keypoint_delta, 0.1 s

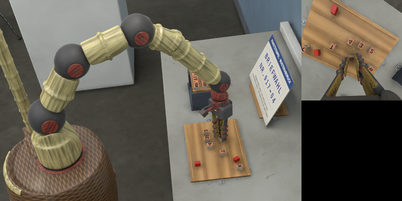R 119 1348 1336, 0 100 0, -54 0 84, 21. Camera 1385, -8 64 76, 99 13 0

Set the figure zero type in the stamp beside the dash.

R500497501496499505504500493
